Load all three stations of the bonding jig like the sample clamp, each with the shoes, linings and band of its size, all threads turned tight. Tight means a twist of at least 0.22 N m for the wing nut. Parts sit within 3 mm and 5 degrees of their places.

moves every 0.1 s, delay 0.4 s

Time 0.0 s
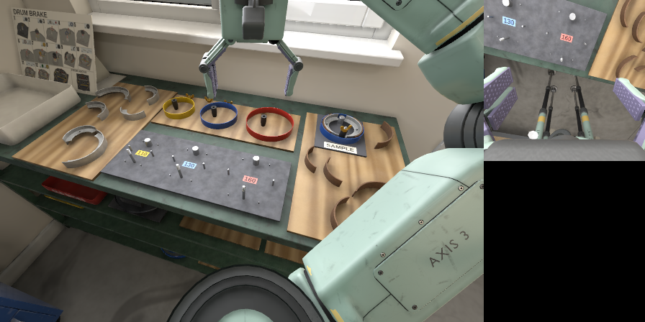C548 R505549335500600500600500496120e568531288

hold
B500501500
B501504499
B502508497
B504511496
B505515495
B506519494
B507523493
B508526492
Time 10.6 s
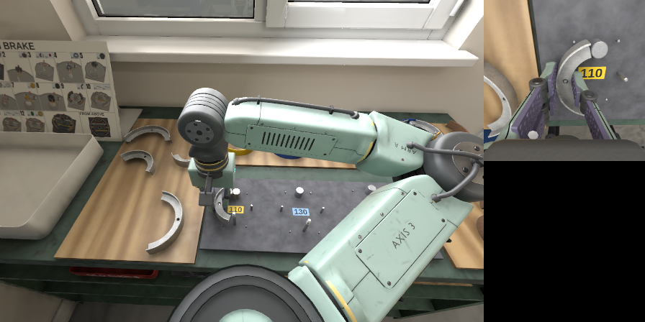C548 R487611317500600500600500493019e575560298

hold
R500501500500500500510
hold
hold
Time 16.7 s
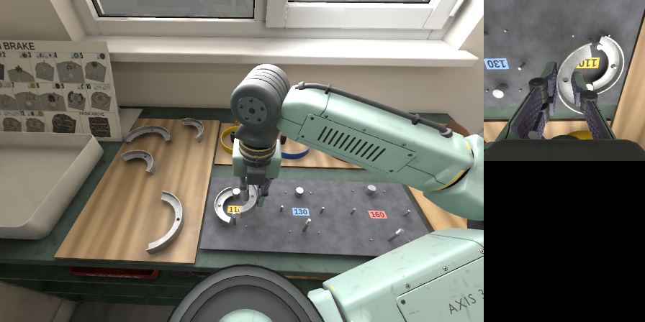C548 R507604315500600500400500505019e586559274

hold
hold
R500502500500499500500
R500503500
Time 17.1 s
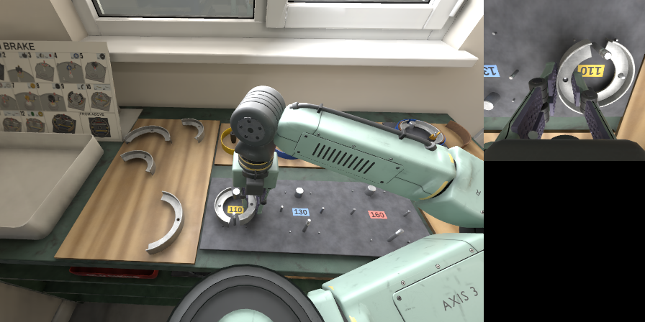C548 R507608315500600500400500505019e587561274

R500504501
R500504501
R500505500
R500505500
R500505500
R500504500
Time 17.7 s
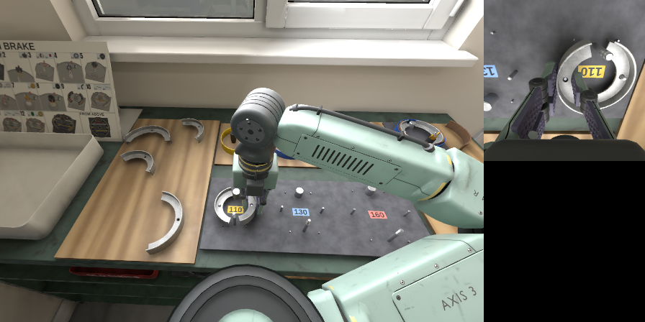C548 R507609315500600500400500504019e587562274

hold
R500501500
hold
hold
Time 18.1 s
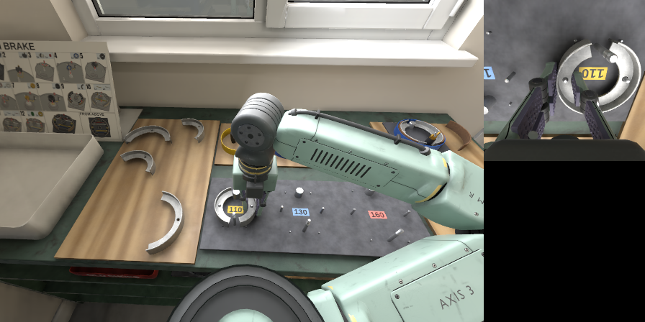C548 R507612316500600500400500504019e587563274

R500500500
hold
hold
hold
R500500500500500500510
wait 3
R500496500
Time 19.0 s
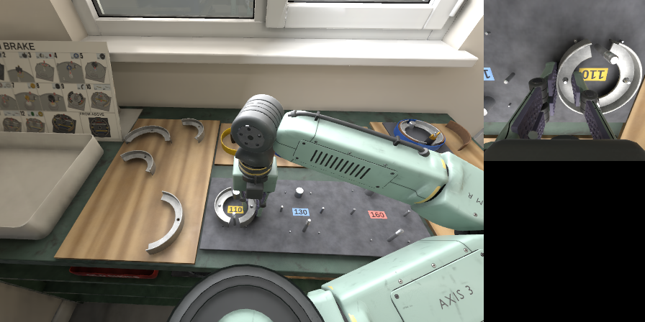C548 R507612315500600500400500504019e587563274

R500485500
R499473501
R497466502500502500500e494478503
R488467506500509499511
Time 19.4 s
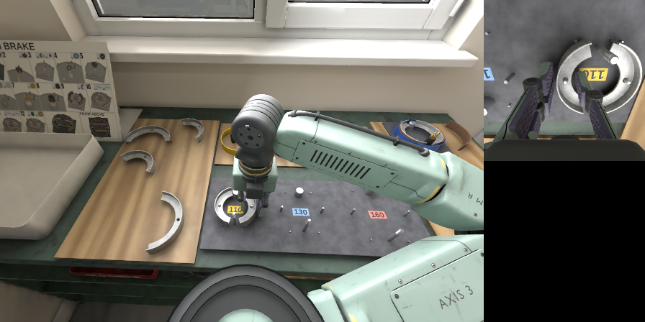C548 R507611315500600500400500504029e587563274

R471477515500521499500
R456489524500532500500
R448497529500538501500e462471550
R444499531500541501500e458491560
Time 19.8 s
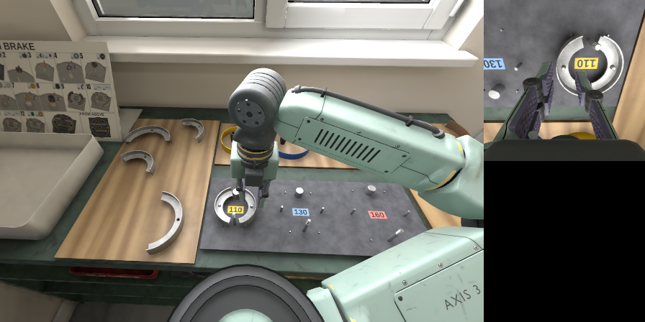C548 R505598317500600500400500510030e584554277

R442500531500542501500e454504562
R442501531501542500500e451504555
R442501531501543500500e448500547
R444500530501542500500e448504541
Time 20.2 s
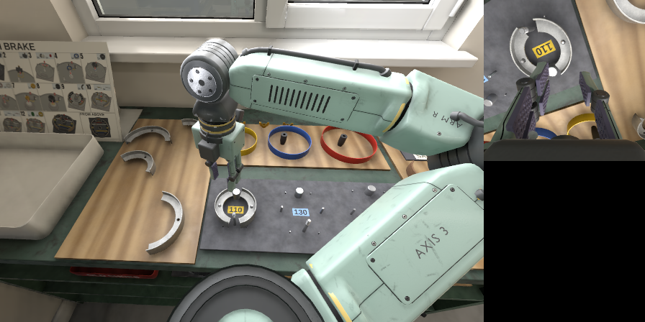C548 R484595328500600500418500558040e569543298

R444500530501541501500e447502534
R442501531501542501500e444503530
R442501532501543500500e442505526
R447505529501539500500
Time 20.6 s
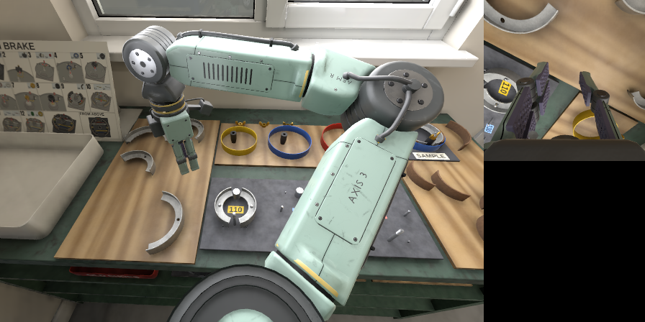C548 R461595341501600499467501594041e547543319

R455512525501533500500
R467519519502524501500
R483525510501513501500
R494524504501505501500e497508504
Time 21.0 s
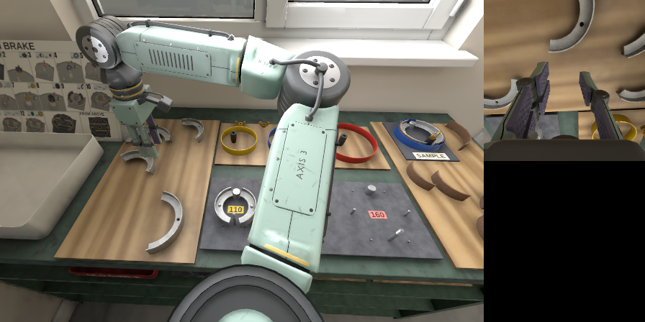C548 R439595352501600499519501598040e529544328

R500515501
hold
R501501500500500500500
hold
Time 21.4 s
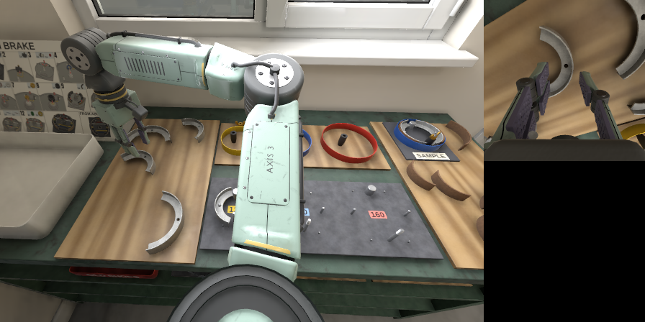C548 R427604359500600499547500588041e514548333

R500504501
R500511501
R500518501
R500520501
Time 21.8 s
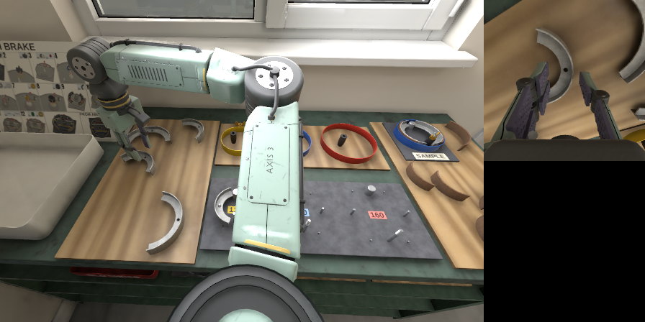C548 R427606359500600500547500588041e514548333

R500516501500500500460
R500508500
hold
R500500500
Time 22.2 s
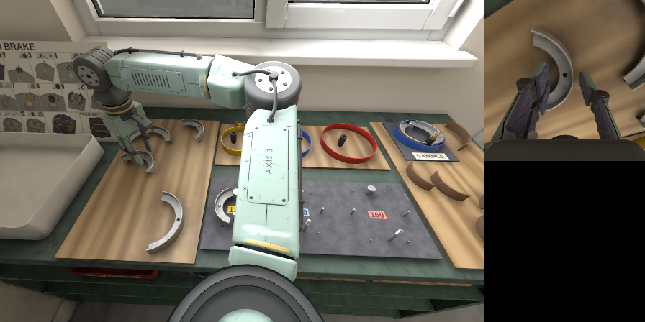C548 R427612359500600500547500588040e514552334

hold
hold
hold
hold
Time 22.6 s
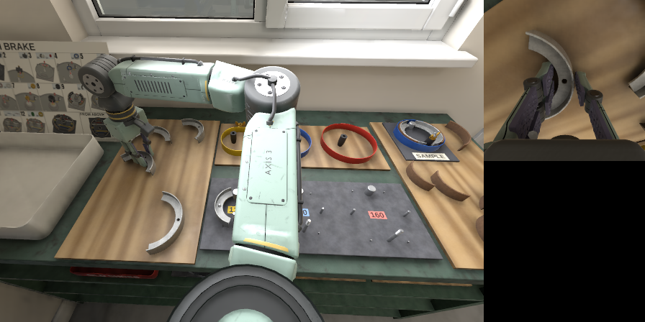C548 R427614359500600500547500588025e514553334

R500497500
R500487500e500491497
R501474499e500485495
R503458498500499500500e500480493
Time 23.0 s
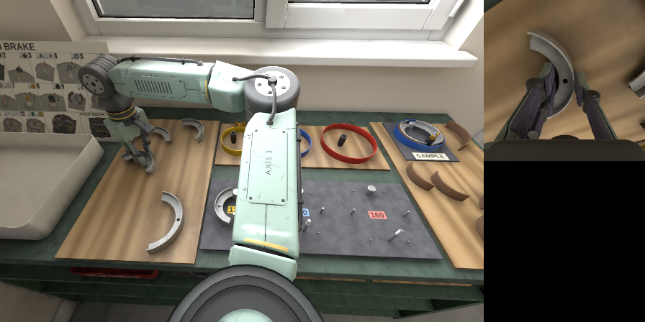C548 R427614359500600500547500588024e514553334

R510453496500494500500e507480492
R524462489500485500500e522484490
R539478482500476500500e538494489
R551491477500470500500e551502486
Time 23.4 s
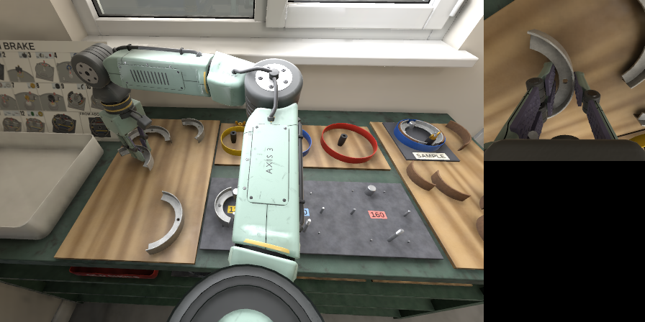C548 R428604359500600500547500588024e514547333

R557498474499466499500e556511484
R560501473499464499500e557516481
R559501473499465499500e555520478
R559501473499465499500e553516472
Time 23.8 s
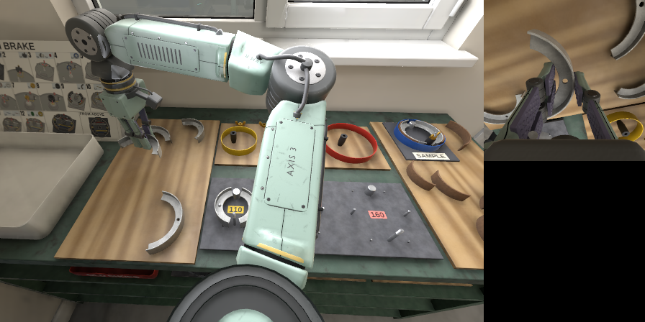C548 R443592352499600501518499598024e529544327

R560501473499464499500e553508462
R561501473499463499500e552502453
R559501473499464499500e549499446
R558501473499465499500e544499441
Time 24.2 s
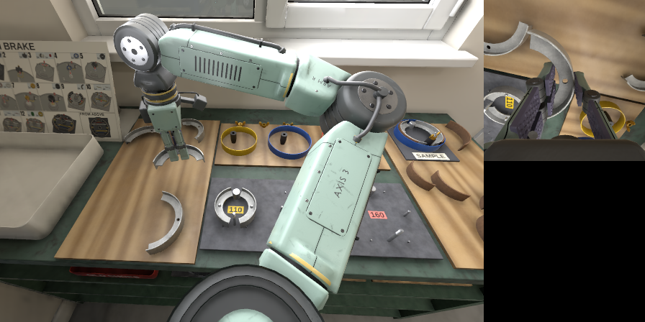C548 R464592342499600501473499596024e548549321

R560500472499464499500e541502435
R559500472499464499500e535500429
R558502473499465499500e529502426
R555506475499468500500e521505428
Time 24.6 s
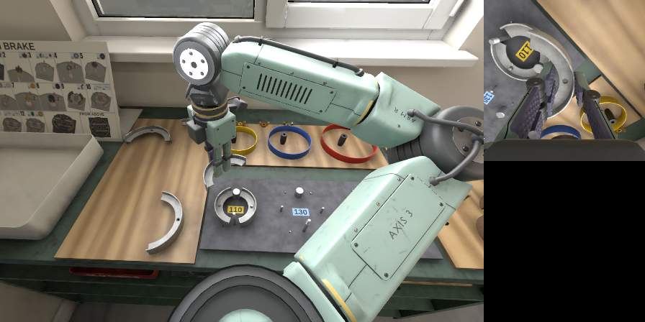C548 R493592329500600501424499565024e575551295

R544513480499474500500e513503437
R528524488499484499500e506502459
R514531495500493499500e504511481
R507531499e504516493
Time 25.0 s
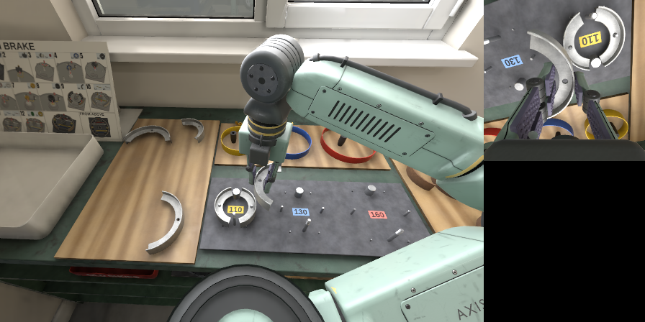C548 R517593318500600501402499520024e587553264

R503524500500499500500e503512497
R501513500e501505499
Re500501500
hold
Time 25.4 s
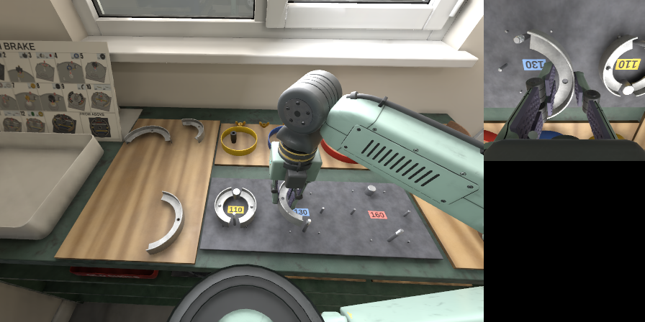C548 R525605315500600500400500505024e590557252

hold
R500500500
R500502499
R500504499500499500500
R500505500
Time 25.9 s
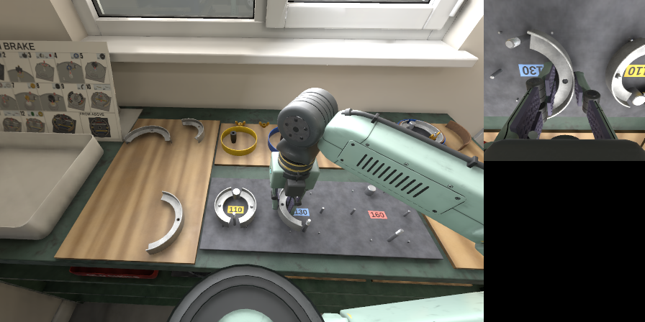C548 R526608315500600500400500504024e590559252

R500505500
R500505500
R500505500
R500505500
R500505500
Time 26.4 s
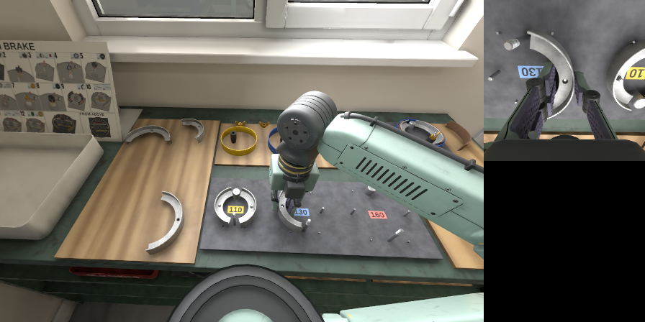C548 R526610314500600500400500504024e590560252

hold
hold
R500501500500500500510
hold
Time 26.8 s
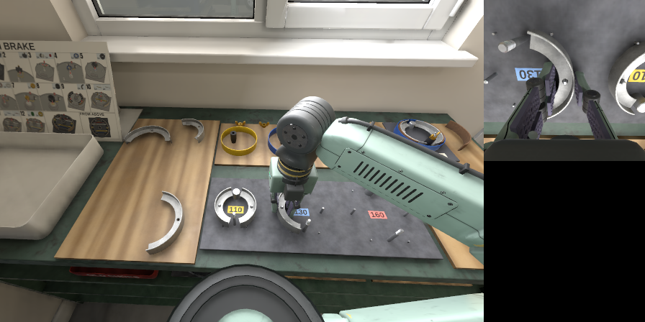C548 R526612314500600500400500504024e590561252

hold
hold
R500495500
R500484500
